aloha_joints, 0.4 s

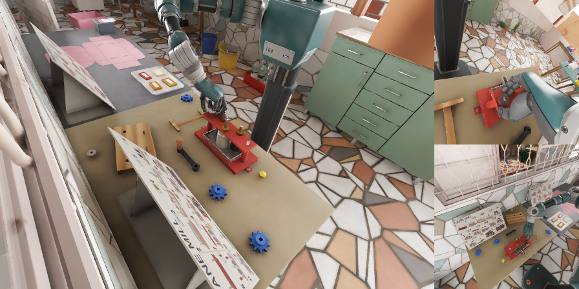R joints 96 44 -110 108 126 -58 -75, 406 -43 120, 0 0 -100, -53 85 0, 36, tips 15 21 125, 24 72 125, 7 72 125, -10 40 66, -21 39 59. Torso joints 710. Base. Camera 913 372 592, -58 -41 -71, -67 74 11
[1.673, 0.764, -1.928, 1.886, 2.202, -1.004, -1.301, 0.38, 0.015, 0.021, 0.125, 0.024, 0.072, 0.125, 0.007, 0.072, 0.125, -0.010, 0.040, 0.066, -0.021, 0.039, 0.059, 0.710, 0.000, 0.000, 0.000]

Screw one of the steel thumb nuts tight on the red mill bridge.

[1.659, 0.724, -1.919, 1.841, 2.230, -1.082, -1.421, 0.27, 0.015, 0.027, 0.124, 0.024, 0.068, 0.125, 0.007, 0.067, 0.125, -0.010, 0.040, 0.066, -0.021, 0.039, 0.059, 0.712, 0.000, 0.000, 0.000]
